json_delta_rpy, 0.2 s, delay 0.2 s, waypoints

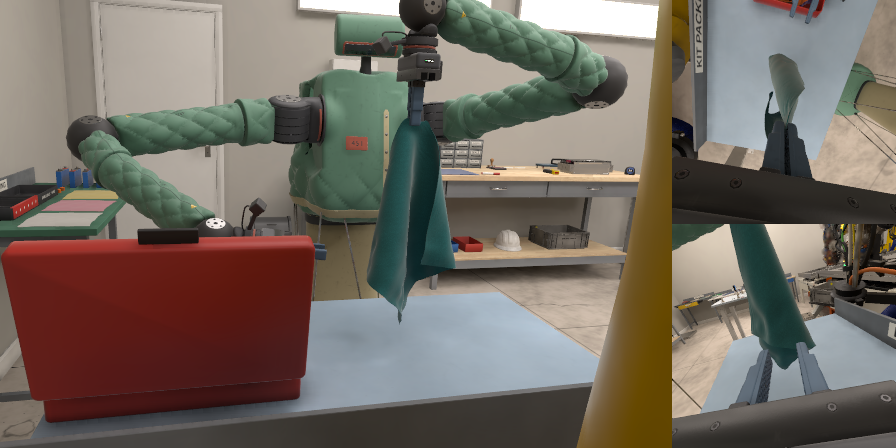R 666 -254 220, 11 99 -10, 99 -11 0, 30. L 667 -73 488, 0 0 -100, -100 1 0, 2. Base. Camera 1623 -450 504, -95 23 -22, 22 97 4

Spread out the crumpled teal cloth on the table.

{"right": {"position": {"x": -0.4, "y": 0.8, "z": 0.1}, "rotation": {"roll": -0.6, "pitch": -0.6, "yaw": 0.3}}, "left": {"position": {"x": -1.1, "y": -0.5, "z": -0.4}, "rotation": {"roll": 0.5, "pitch": 0.0, "yaw": 0.7}, "grip": 0.00}}
